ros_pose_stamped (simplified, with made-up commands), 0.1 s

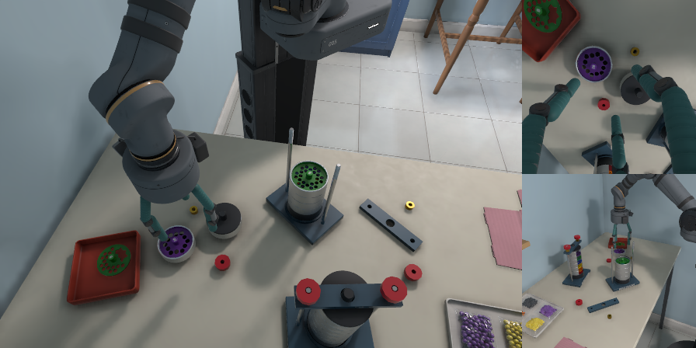R 334 -510 106, -1 1 -100, -93 36 1, 92. Base. Camera 668 -539 657, -50 30 -81, 54 84 -2
pose: {position: {x: 0.3345, y: -0.5099, z: 0.1059}, orientation: {x: 0.565, y: -0.825, z: -0.005, w: 0.001}}
gripper: {position: 0.0915}
base: {forward: 0.0000, left: 0.0000, turn_left: 0.000}

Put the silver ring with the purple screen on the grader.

pose: {position: {x: 0.3266, y: -0.5415, z: 0.0839}, orientation: {x: 0.565, y: -0.825, z: 0.002, w: 0.003}}
base: {forward: 0.0001, left: 0.0001, turn_left: 0.000}
